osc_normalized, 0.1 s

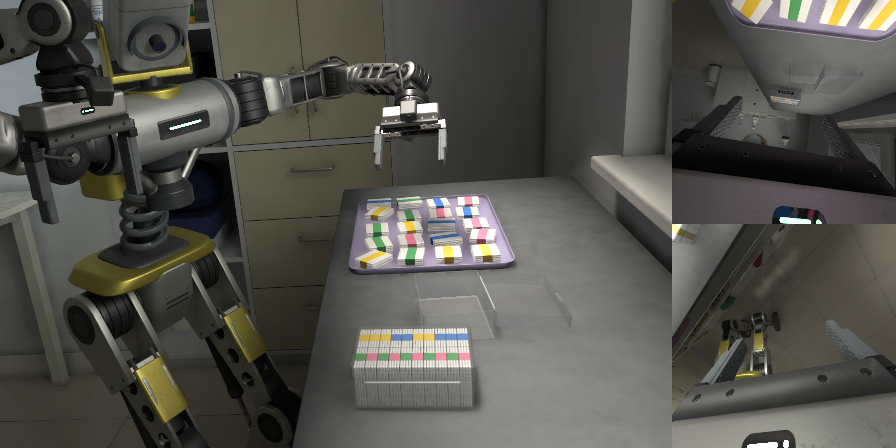R 316 -342 308, 0 0 -100, 0 -100 0, 110. L 401 282 205, 32 -72 -62, 92 38 5, 110. Base. Camera 1012 -797 518, -56 76 -33, 82 57 -8

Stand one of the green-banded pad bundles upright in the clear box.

[0.000, 0.000, 0.000, 0.000, 0.000, 0.000, -1.00, -0.024, 0.042, -0.038, 0.039, 0.042, 0.019, -1.00, 0.000, 0.000, 0.000]
